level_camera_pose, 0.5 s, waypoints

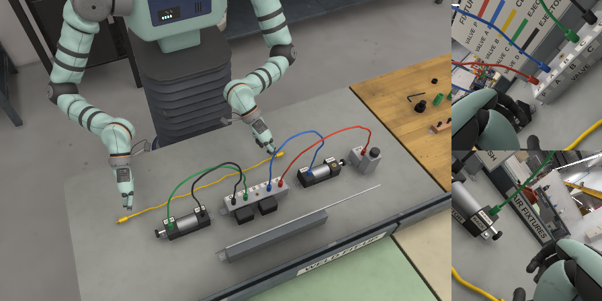R -298 895 493, -11 97 -21, 23 -18 -96, 14, tips 14 21 91, 14 59 92, 5 36 62. L 107 895 677, 21 98 0, -60 13 79, 10, tips 14 -23 91, 14 -56 91, 5 -37 62. Base. Camera 969, -2 80 60, 100 2 0
R426724373489597479523482404014t500500500i500500500m500500500 L527724419521598500440513579010t500500500i500500500m500500500 B500500500

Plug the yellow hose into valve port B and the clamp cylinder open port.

R419731371444578471546500411014t500499501i500501500 L536731427557578525460500592011t500501500i500499500
